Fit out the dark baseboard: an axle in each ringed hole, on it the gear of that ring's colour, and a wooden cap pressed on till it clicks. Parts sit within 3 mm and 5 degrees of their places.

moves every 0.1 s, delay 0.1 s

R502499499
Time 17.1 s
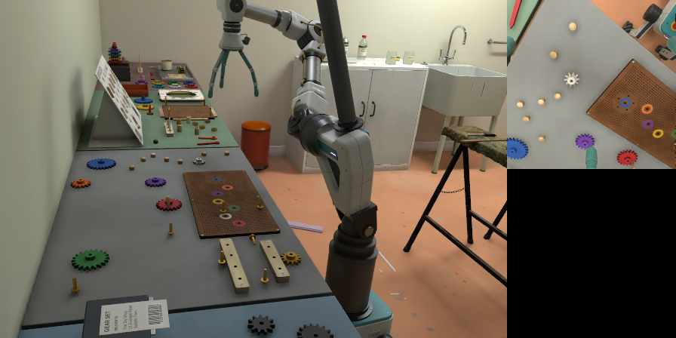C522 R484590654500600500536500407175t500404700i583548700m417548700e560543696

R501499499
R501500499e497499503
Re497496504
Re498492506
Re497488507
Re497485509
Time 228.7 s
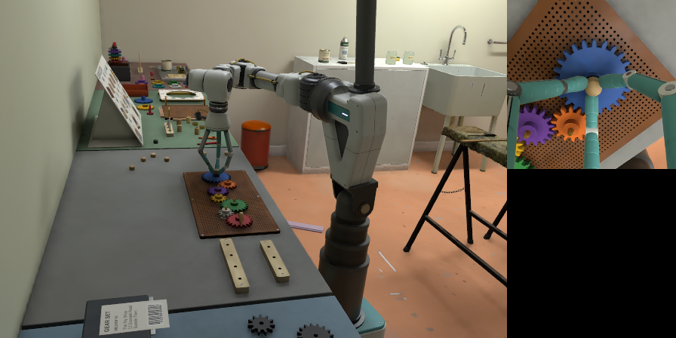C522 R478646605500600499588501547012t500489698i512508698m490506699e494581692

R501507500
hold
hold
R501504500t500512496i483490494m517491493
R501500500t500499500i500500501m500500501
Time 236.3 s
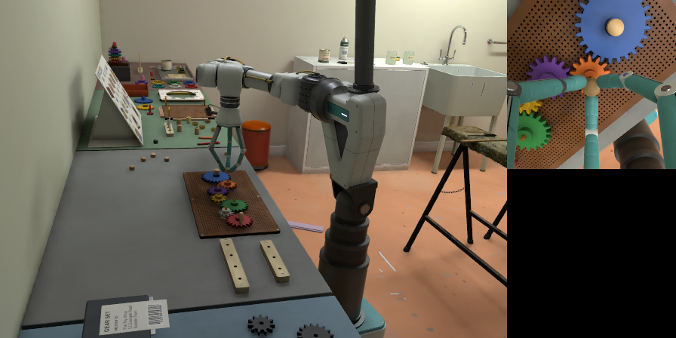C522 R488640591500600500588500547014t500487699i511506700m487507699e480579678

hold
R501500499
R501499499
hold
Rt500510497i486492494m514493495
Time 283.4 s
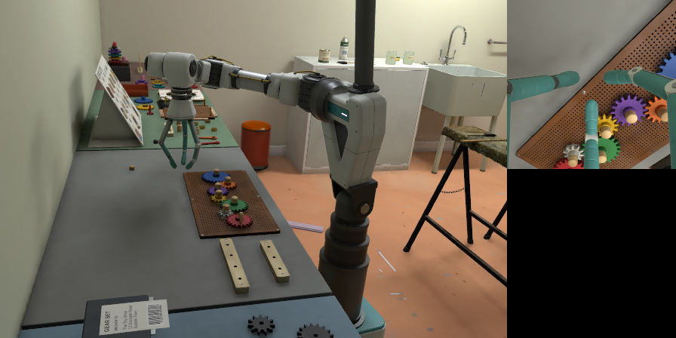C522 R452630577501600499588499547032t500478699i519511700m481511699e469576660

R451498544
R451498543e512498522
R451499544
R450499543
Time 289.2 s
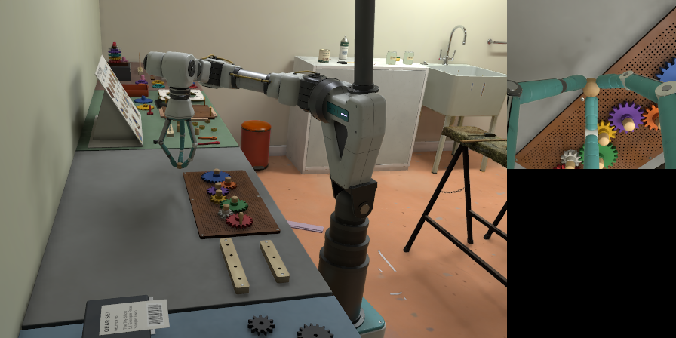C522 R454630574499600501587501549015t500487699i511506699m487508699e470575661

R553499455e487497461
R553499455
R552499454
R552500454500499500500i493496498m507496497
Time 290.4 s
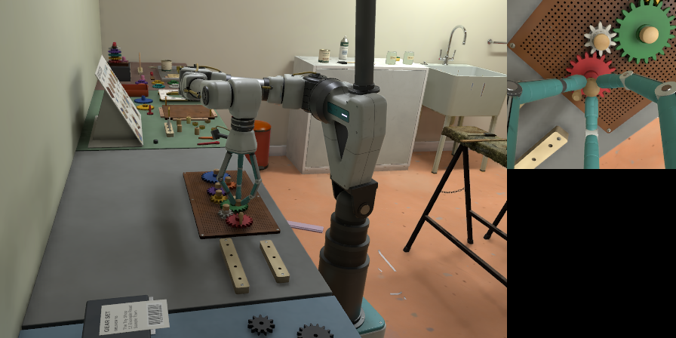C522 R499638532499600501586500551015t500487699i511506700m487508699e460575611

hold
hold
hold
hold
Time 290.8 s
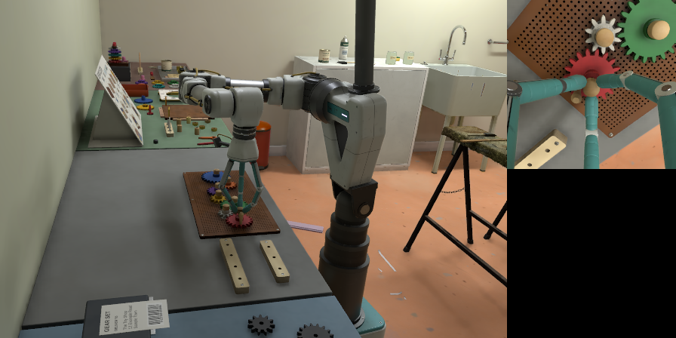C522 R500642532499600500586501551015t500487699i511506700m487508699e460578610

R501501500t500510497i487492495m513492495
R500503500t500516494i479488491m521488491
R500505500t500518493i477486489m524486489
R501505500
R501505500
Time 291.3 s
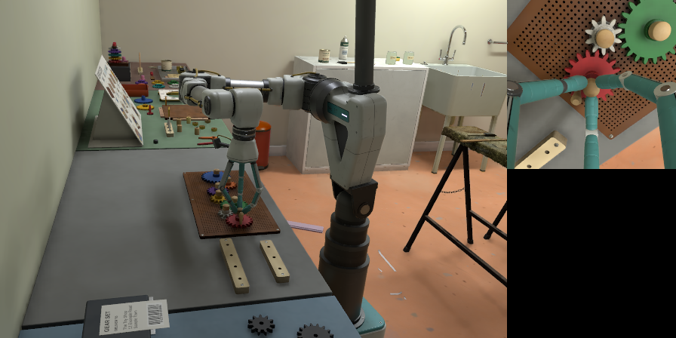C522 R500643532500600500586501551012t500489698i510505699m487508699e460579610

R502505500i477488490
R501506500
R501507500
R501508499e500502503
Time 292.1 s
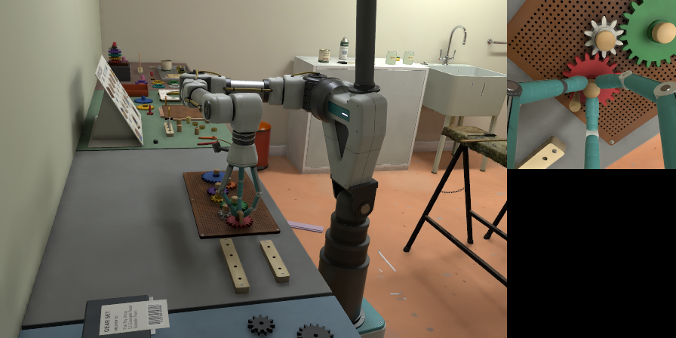C522 R500646532499600500586501551012t500489698i510505699m488508698e460580611

hold
hold
R502505499t500518493i475487489m525485489
R502501499t500506498i491495497m509495497
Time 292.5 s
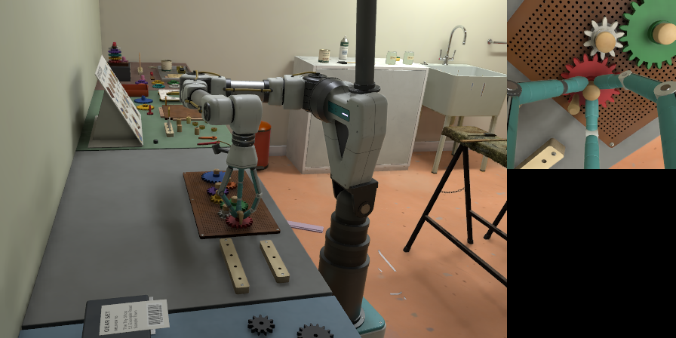C522 R500647532500600500586501551011t500490697i509504698m487508698e460580611

R502499499t500499500i500500501m500500501
R502496499t500499500i501501500m499500500
R502493499t500499500i501501500m499501500
R502489499t500498500i501501499m498501499
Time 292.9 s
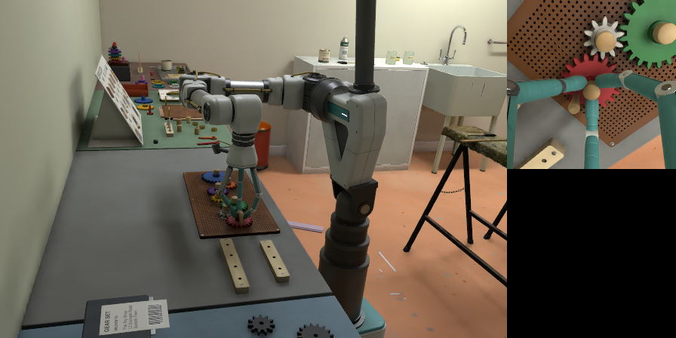C522 R500647532500600500586500551015t500487698i511505699m486509699e460580611

R502481499t500494500i506504500m495502500
R501474500t500487501i512508500m490505500
R501465500t500483501i515510501m486508501
R501458500t500482501i516510501m485509501
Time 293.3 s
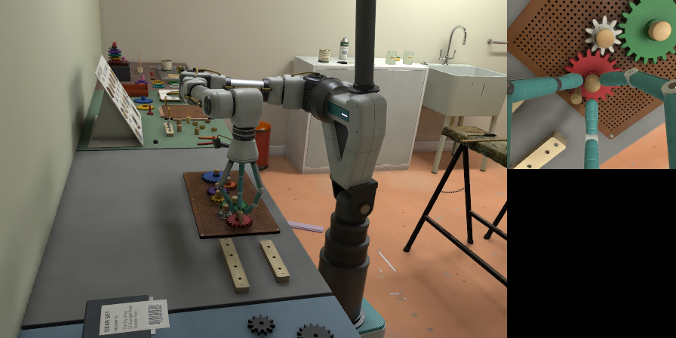C522 R500640532499600500586501551036t500476698i521512699m477513699e460576610

R502449499t500482501i516509501m484509501
R501441500t500483501i516509500m485509500e504460502
R500436502t500483500i515509500m485509500e506452507
R497435507t500483500i515509500m485508500e508450513
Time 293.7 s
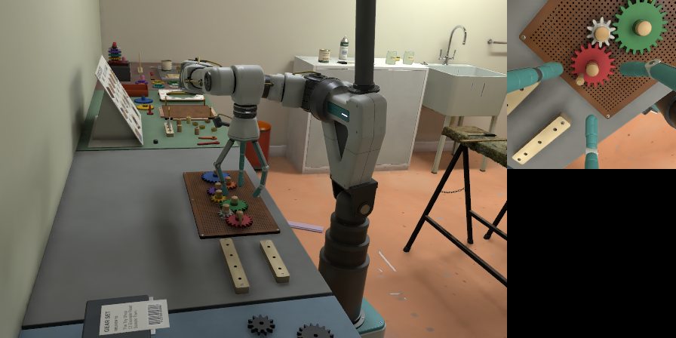C522 R500623532499600500586501551084t500452700i541524700m457525700e462563610

R492439516t500483500i515508500m485508500e509452526
R486446527t500484500i515508500m485508500e508459537
R480459539t500486500i512507500m488507500e510465554
R475470547m494504500e508481560
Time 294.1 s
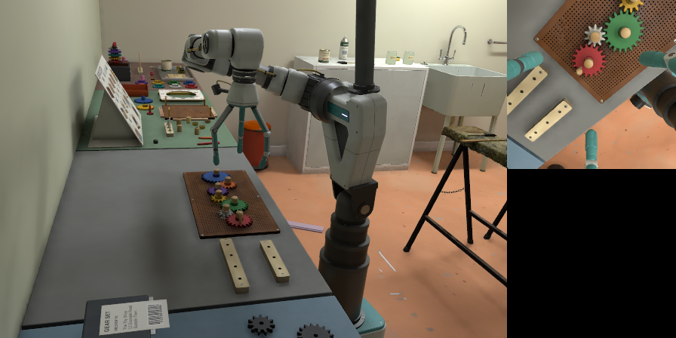C522 R497603538499600500586501551130t500429700i561535700m437536700e465548621

R472483553t500497500e507495565
R470492555
R469498556e510510566
R470499555e515507564
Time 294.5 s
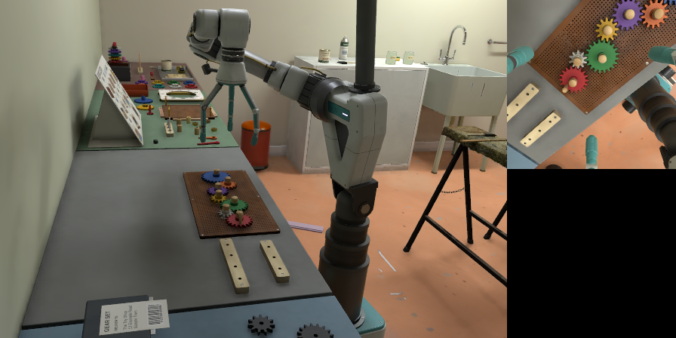C522 R489598554499600499586501551139t500424700i565538700m434538700e468547637

R475498550501500500500e516507558
R479499542e514510547
R483499531
R488500522
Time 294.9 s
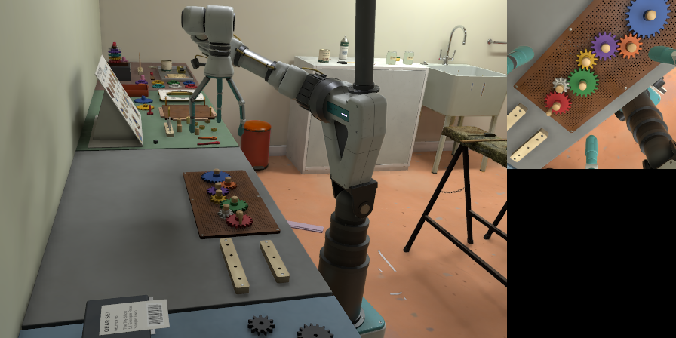C522 R479597572500600499586501551139t500424700i565538700m434538700e473549657

R494499512
hold
hold
R501499499
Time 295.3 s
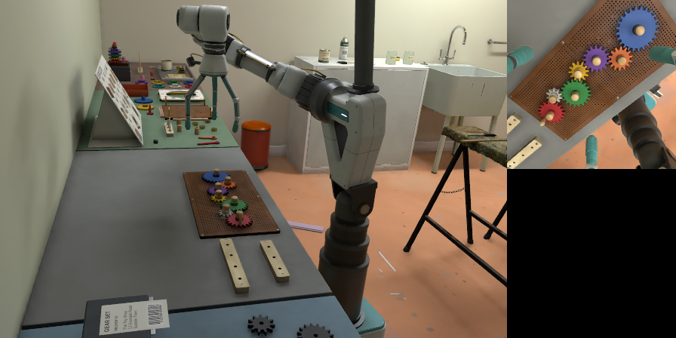C522 R476598578500600500586500551139t500424700i565538700m434538700e475551662

hold
hold
hold
hold
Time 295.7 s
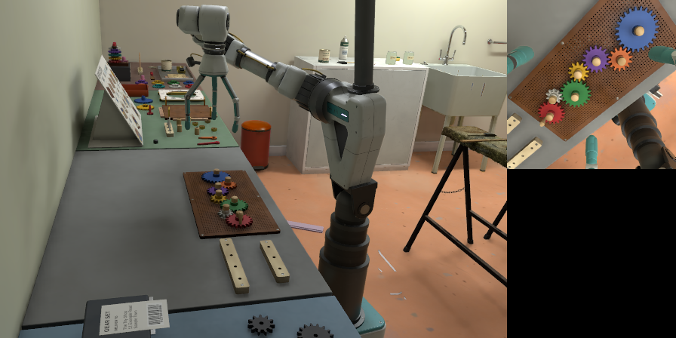C522 R476598578500600500586500551139t500424700i565538700m434538700e475551662

hold
hold
hold
hold
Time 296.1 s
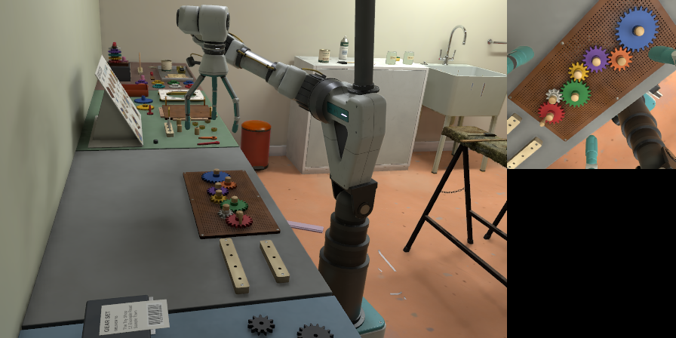C522 R476598578500600500586500551139t500424700i565538700m434538700e475551662

done
